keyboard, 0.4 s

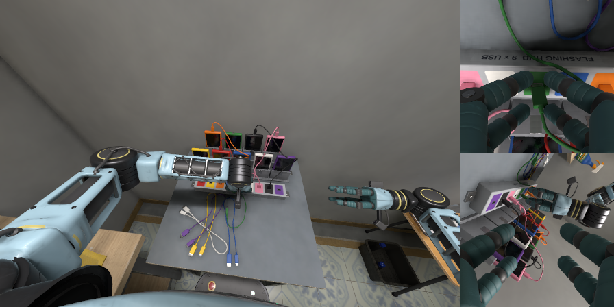R 350 471 236, -96 21 21, -29 -78 -55, 41, tips 19 -29 131, 19 29 131, -19 29 131, -19 -29 131. L 36 555 320, 5 93 35, -99 1 11, 9, tips 19 14 129, 19 -11 129, -19 -15 129, -19 15 129. Base. Camera 621, 0 75 67, 100 0 0

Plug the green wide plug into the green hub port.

R> x1 L> z12 thumb 0 12 5 index 0 -19 8 middle 0 -17 8 ring 0 18 8
